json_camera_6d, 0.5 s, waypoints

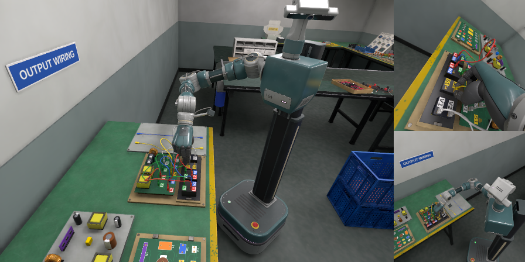R -34 114 853, 5 88 47, -16 47 -87, 0, tips 13 35 124, 16 55 126, 7 45 63, -10 43 56, -22 42 51. Base. Camera 1425, 5 -84 -54
{"arm": {"position": [-0.034, 0.114, 0.853], "rotation": [0.987, 0.030, -0.160, -0.155, 0.469, -0.869], "gripper": 0.000, "thumb": [0.013, 0.035, 0.124], "index": [0.016, 0.055, 0.126], "middle": [0.007, 0.045, 0.063], "ring": [-0.010, 0.043, 0.056], "little": [-0.022, 0.042, 0.051]}, "base": [0.000, 0.000, 0.000]}

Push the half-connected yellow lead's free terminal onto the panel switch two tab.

{"arm": {"position": [-0.032, 0.120, 0.856], "rotation": [0.981, 0.047, -0.189, -0.189, 0.465, -0.865], "gripper": 0.000, "thumb": [0.017, 0.051, 0.119], "index": [0.019, 0.038, 0.119], "middle": [0.007, 0.045, 0.063], "ring": [-0.011, 0.043, 0.055], "little": [-0.021, 0.041, 0.051]}, "base": [0.000, 0.000, 0.000]}
